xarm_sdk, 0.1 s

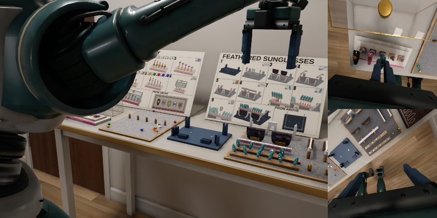R 489 -257 297, 0 0 -100, 0 -100 0, 110. L 304 448 97, -1 0 -100, 31 -95 0, 9. Base. Camera -120 -647 376, 58 76 -28, 79 -61 1
right.set_servo_cartesian([489.3, -257.3, 296.8, -180.0, 0.0, 0.0])
right.set_gripper_position(850)
left.set_servo_cartesian([303.7, 448.3, 96.9, 179.9, 0.4, 18.2])
left.set_gripper_position(69)
base.move(0.0, 0.0, 0.0)

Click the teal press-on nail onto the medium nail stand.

right.set_servo_cartesian([489.2, -257.2, 296.7, -180.0, 0.0, 0.0])
left.set_servo_cartesian([303.6, 448.3, 85.5, 179.9, 0.4, 17.6])
left.set_gripper_position(0)
base.move(0.0, 0.1, 0.0)
